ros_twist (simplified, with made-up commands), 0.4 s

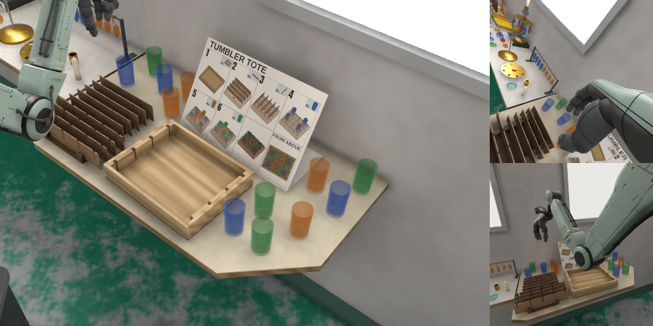R 652 -237 381, 5 -2 -100, 96 -26 5, 51, tips 20 20 149, 30 88 150, 8 92 150, -13 48 80. Base. Camera -646 -470 1160, 69 -9 -72, -10 -99 3

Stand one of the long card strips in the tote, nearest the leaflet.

twist: {linear: {x: -0.004, y: 0.045, z: -0.123}, angular: {x: -0.02, y: -0.03, z: -0.25}}
gripper: {position: 0.021}
thumb: {thumb_x: 0.000, thumb_y: 0.031, thumb_z: 0.000}
index: {index_x: 0.000, index_y: -0.028, index_z: 0.000}
middle: {middle_x: 0.000, middle_y: -0.037, middle_z: 0.000}
ring: {ring_x: 0.000, ring_y: 0.000, ring_z: 0.000}
cmd_vel: {linear: {x: 0.000, y: 0.000}, angular: {z: 0.000}}
